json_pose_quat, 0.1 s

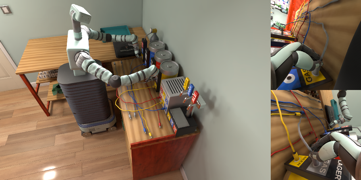R 575 -329 145, 37 2 -93, -22 97 -7, 1, tips 13 31 105, 21 44 106, 6 45 106. L 582 146 50, 36 -2 -93, 23 97 7, 0, tips 16 -34 104, 20 -44 106, 6 -47 106. Base. Camera 205 -1322 1114, 15 67 -72, 97 -23 -1
{"right": {"position": [0.575, -0.329, 0.145], "rotation": [0.185, -0.118, 0.975, -0.014], "gripper": 0.001, "thumb": [0.013, 0.031, 0.105], "index": [0.021, 0.044, 0.106], "middle": [0.006, 0.045, 0.106]}, "left": {"position": [0.582, 0.146, 0.050], "rotation": [0.185, 0.120, 0.975, 0.013], "gripper": 0.000, "thumb": [0.016, -0.034, 0.104], "index": [0.020, -0.044, 0.106], "middle": [0.006, -0.047, 0.106]}, "base": [0.000, 0.000, 0.000]}

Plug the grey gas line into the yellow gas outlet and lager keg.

{"right": {"position": [0.582, -0.329, 0.144], "rotation": [0.185, -0.118, 0.976, -0.015], "gripper": 0.000, "thumb": [0.018, 0.064, 0.086], "index": [0.015, 0.025, 0.097], "middle": [0.003, 0.026, 0.095]}, "left": {"position": [0.589, 0.146, 0.049], "rotation": [0.187, 0.117, 0.975, 0.014], "thumb": [0.018, -0.065, 0.086], "index": [0.015, -0.026, 0.097], "middle": [0.004, -0.028, 0.095]}}
